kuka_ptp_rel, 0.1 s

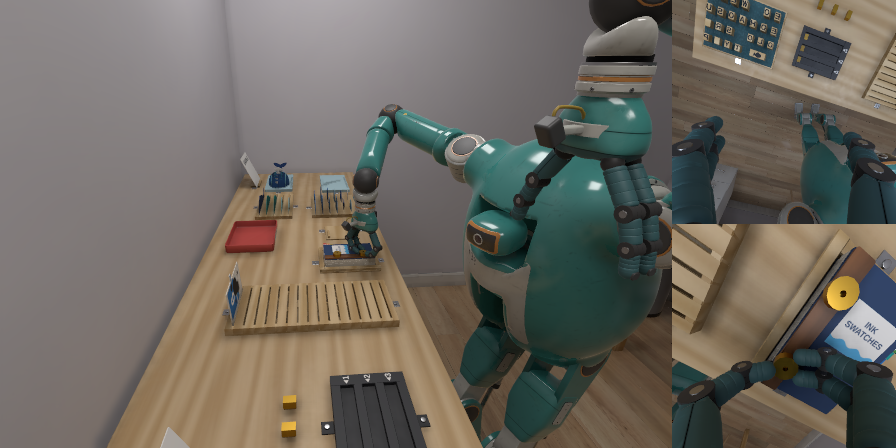R joints 67 103 -76 138 -98 64 -58, 288 -349 44, -1 0 -100, 38 -93 0, 16, tips 0 -17 129, 12 17 131, -12 15 131. L joints 12 140 27 104 -36 95 -57, 328 293 406, 0 0 -100, 0 -100 0, 126, tips 0 75 145, 12 -74 147, -12 -74 147. Torso joints 464. Base. Camera 707 560 580, -31 -86 -40, -94 34 0

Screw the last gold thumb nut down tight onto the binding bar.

R: PTP_REL {A1 -0.59, A2 -0.05, A3 0.68, A4 -0.08, A5 0.20, A6 0.03, A7 11.94}
R: GRIP(0.9)
L: PTP_REL {A1 -0.23, A2 0.08, A3 0.08, A4 -0.12, A5 0.00, A6 -0.04, A7 -0.07}
